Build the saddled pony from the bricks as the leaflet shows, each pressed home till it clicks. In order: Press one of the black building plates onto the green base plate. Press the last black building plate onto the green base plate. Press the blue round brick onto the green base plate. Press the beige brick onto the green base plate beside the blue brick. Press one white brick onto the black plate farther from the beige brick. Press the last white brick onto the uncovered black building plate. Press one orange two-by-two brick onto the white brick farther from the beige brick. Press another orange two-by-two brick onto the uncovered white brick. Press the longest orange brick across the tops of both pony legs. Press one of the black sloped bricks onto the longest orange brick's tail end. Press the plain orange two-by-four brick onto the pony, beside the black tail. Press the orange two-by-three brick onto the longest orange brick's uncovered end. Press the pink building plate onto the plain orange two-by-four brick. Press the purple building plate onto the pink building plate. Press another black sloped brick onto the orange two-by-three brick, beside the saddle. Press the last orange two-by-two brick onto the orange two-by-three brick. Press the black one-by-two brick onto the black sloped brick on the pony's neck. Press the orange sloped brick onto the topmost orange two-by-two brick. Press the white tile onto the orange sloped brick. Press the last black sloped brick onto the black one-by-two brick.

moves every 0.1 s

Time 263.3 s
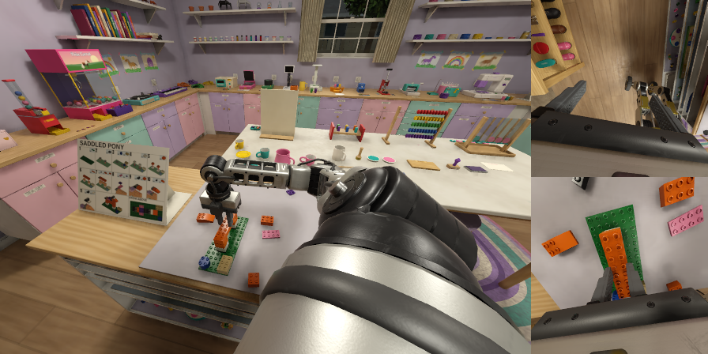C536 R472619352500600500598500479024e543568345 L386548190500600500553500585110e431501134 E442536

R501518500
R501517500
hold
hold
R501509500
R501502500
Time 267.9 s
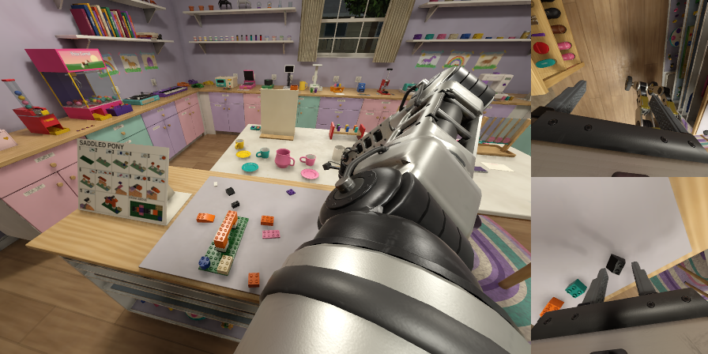C536 R579626382500600500547500588042e582517334 L387548190500600500553500585110e431501134 E442536

R501500497500459500500
R501500497500459500500
R501501496500460500500
R500503497500463500500
R501505498500472500500
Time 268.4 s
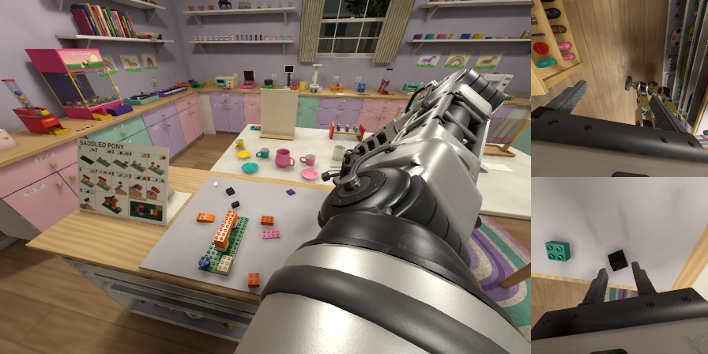C536 R579627380500600500476500597042e584518332 L386548190500600500553500585110e431501134 E442536

R500506499500483500500
R500504500500492500500
hold
hold
hold
R500507499
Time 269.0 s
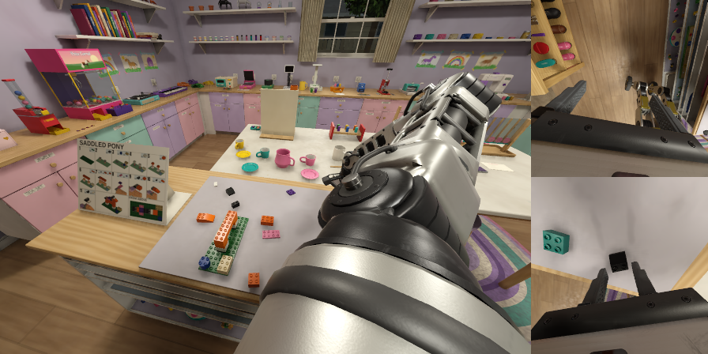C536 R580628380500600500465500594042e584519332 L386548190500600500553500585110e431501134 E442536

R500514499
R500515500
R500513500
R500509500
R500504500
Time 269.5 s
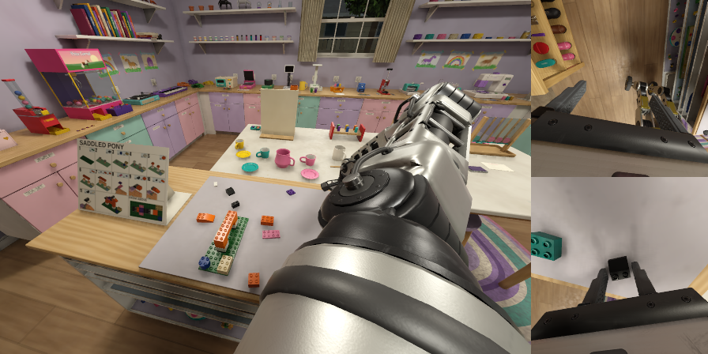C536 R580635380500600500465500594042e582523335 L387548190500600500553500585110e431501134 E442536

hold
hold
R500500500500500500460
R500500500500500500460
R500500500500500500460
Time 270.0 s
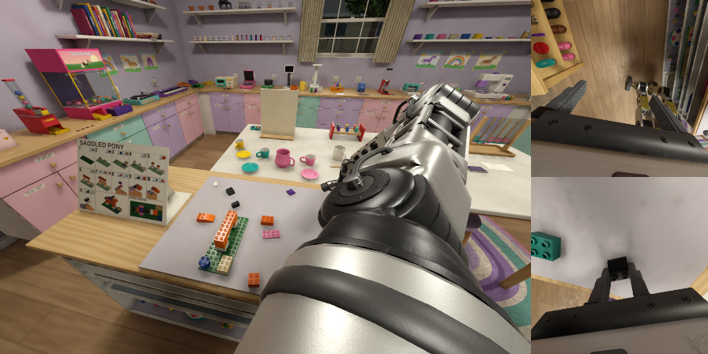C536 R580635380500600500465500594030e582524335 L386548190500600500553500585110e431501134 E442536

hold
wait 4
R499496500
R497490500500502500500
R489482498500508500500
R476475497500514500500
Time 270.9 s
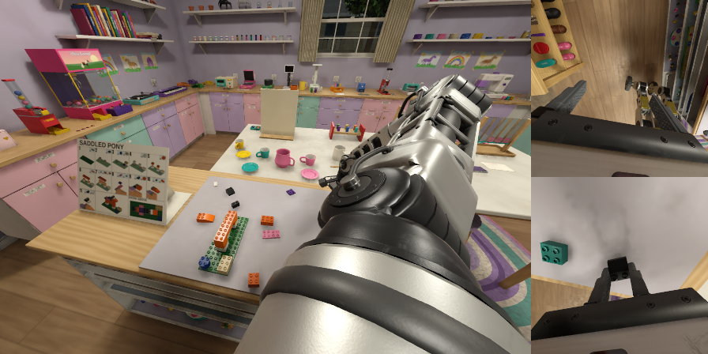C536 R576629379500600500473500596030e583520333 L386548190500600500553500585110e431501134 E442536

R460470495500523500500e501481494
R447468493499531500500e499482495
R441469492499535500500
R439472491500537500500
R438480491500538501500
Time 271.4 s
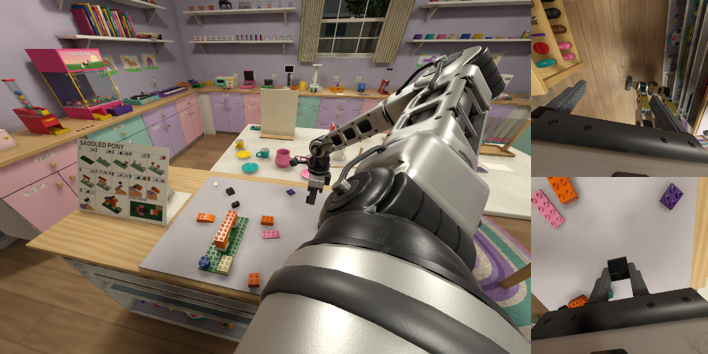C536 R545613375501600500533500594030e581511332 L387548190500600500553500585110e431501134 E442536

R438488492500537501500
R438495493500537500500
R438499492500538500500
R438500492500538501500
R438500492500537501500
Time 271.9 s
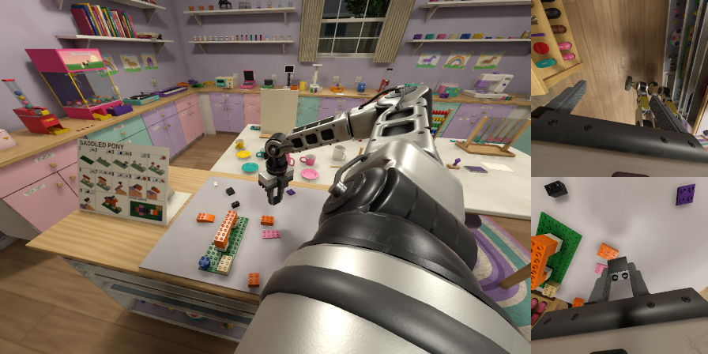C536 R511611371500600500587500550030e573525342 L386548190500600500553500585110e431501134 E442536

R438500492500537500500
R439501492500537500500
R442503492500536500500e458545511
R447505493501532500500e455535508
R460506495501523500500
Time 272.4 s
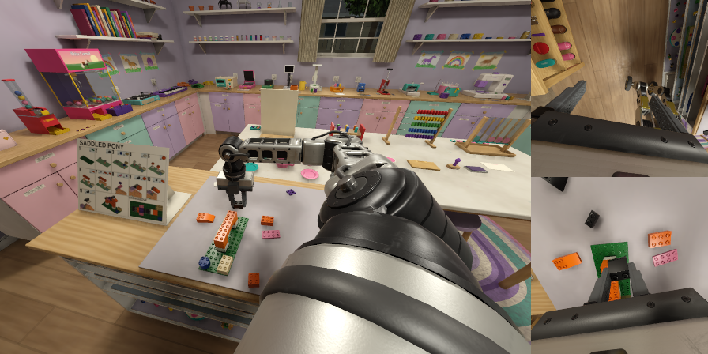C536 R482612367500600500600500492030e551551350 L386548190500600500553500585110e431501133 E442536

R476507496500515500500
R490504498
R497502499
hold
hold
hold
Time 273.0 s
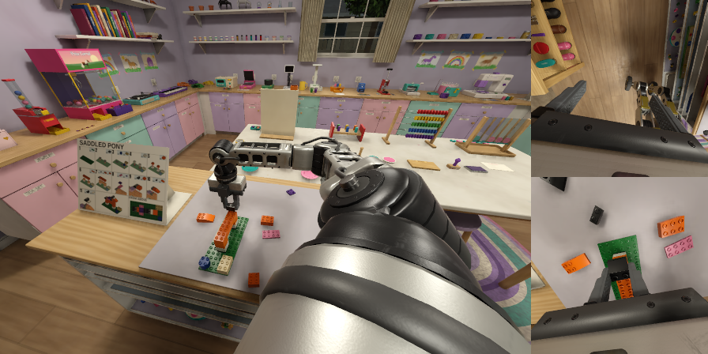C536 R475614366500600500598500479030e545555350 L386548190500600500553500585110e431501134 E442536

R500504500500501500500
R500509500
R500508499
R500505499
R501502499
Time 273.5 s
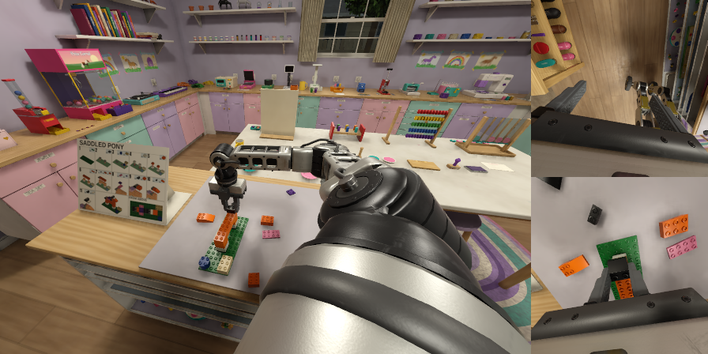C536 R475617366500600500598500478030e545556350 L386548190500600500553500585110e431501134 E442536

R501501500
R501501501
R500500502
R499500501500500500500
R498501500
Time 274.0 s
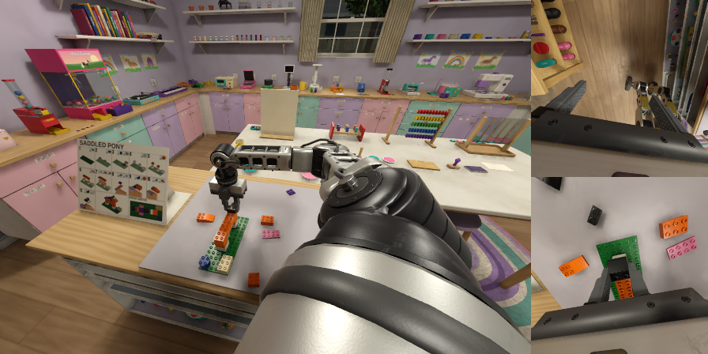C536 R475617366500600500598500478030e545556350 L386548190500600500553500585110e431501134 E442536

R499504499
R500506499
R500506499
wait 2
R500502499
R500500499500500500510
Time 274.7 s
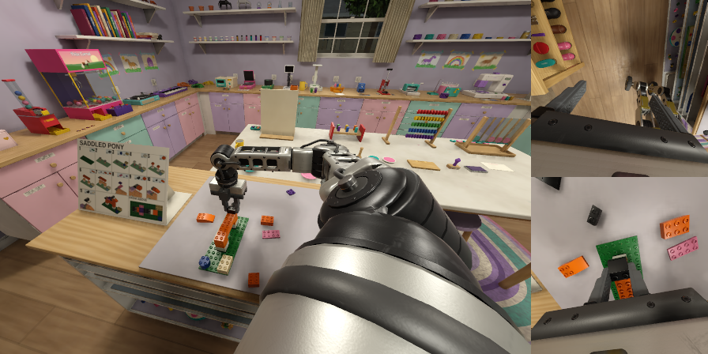C536 R475618366500600500598500478030e545557350 L386548190500600500553500585110e431501134 E442536

R500500499500500500508
R500499500
R500495500
R500490500
R500484500
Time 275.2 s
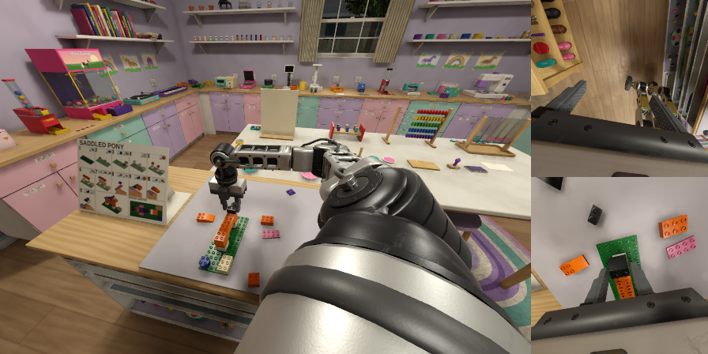C536 R475616366500600500598500478038e545556350 L387548190500600500553500585110e431501134 E442536

R500480500500500500491
R503484499
R508490497500499500500
R523495491500498500500
R538498484500497500500
